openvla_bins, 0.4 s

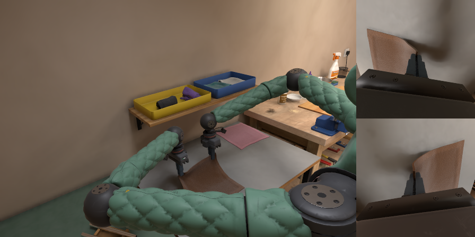R 185 210 1272, 13 93 33, 56 21 -80, 3. L 12 273 1168, 14 93 34, -56 -21 80, 4. Camera 856, -6 -90 -43

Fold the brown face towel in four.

112 142 162 132 126 131 0 112 142 162 132 127 131 0
